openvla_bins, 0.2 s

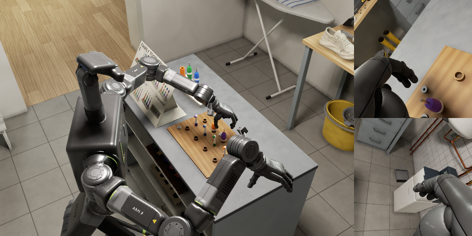R 298 215 1240, 3 73 68, 100 -5 1, 96, tips 15 -12 123, 21 106 124, 4 106 125, -13 107 122, -28 104 102. L 229 38 1834, 2 73 68, -100 7 -4, 57, tips 15 -11 124, 24 -83 126, 7 -83 125, -10 -40 66, -21 -39 59. Base. Camera 1398, -3 -73 -68

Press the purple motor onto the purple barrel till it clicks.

128 128 128 128 128 128 255 128 128 128 128 128 128 128 128 128 128 128 128 128 128 128 130 136 135 128 128 128 136 128 124 128 128 131 128 128 131 128 128 128 128 128 128 128 128 128 128
